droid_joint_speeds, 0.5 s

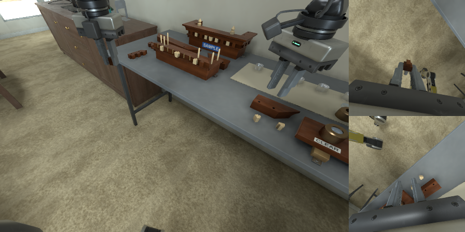R joints 111 38 -97 92 -74 95 -66, 467 -169 1014, 0 0 -100, 87 50 0, 24. L joints 115 46 -107 78 -73 95 29, 509 300 1018, 0 0 -100, 0 -100 0, 19. Torso joints 353. Base. Head 12 46. Camera 117 17 1227, 68 14 -72, 21 -98 0

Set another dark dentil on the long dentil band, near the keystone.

[0.01, 0.01, 0.00, 0.02, 0.00, 0.00, 0.01, 0.78, 0.01, 0.01, 0.00, 0.02, 0.00, 0.00, 0.01, 1.00, 0.000, -0.052, 0.000, 0.002, 0.00, 0.00]
